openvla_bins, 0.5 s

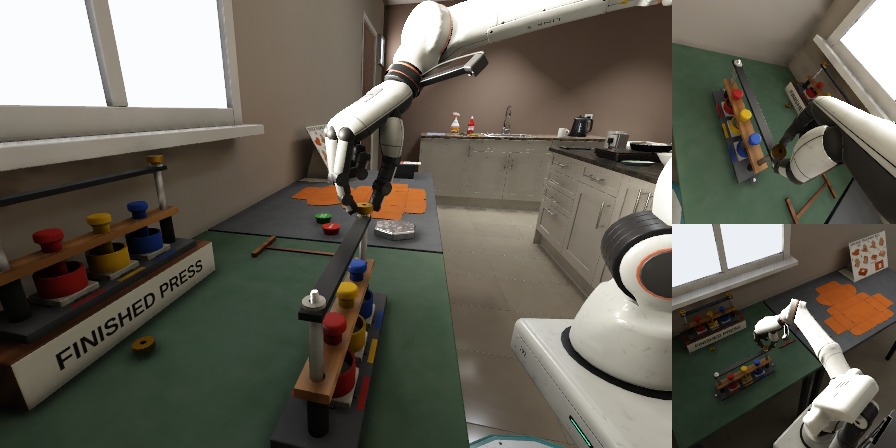R 46 -37 543, 0 95 33, -90 14 -41, 10, tips 20 45 176, 22 89 177, 9 63 99, -14 59 88, -31 58 80. Base. Camera 337, 0 -95 -33

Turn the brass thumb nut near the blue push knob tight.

128 128 128 128 128 128 29 115 119 130 138 136 129 128 128 128 128 128 128 128 128 128 128 128 128
